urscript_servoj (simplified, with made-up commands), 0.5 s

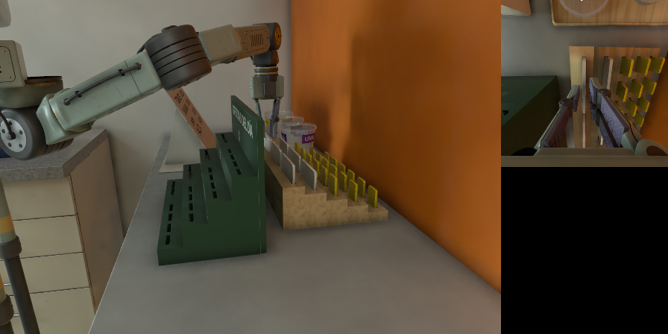R joints 47 112 -87 85 -69 95 -31, 776 -21 146, 0 0 -100, 94 -34 0, 16. Torso joints 619. Base. Camera 268 -890 359, 44 85 -30, 88 -47 -4
servoj([0.8256, 1.9462, -1.5174, 1.4881, -1.2037, 1.6511, -0.5359])
rq_move(220)
set_torso([0.619])
set_base([0.000, 0.000, 0.0000])

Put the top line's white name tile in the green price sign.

servoj([0.8281, 1.9358, -1.5258, 1.4999, -1.2129, 1.6384, -0.5311])
rq_move(254)
set_base([0.000, 0.000, -0.0001])
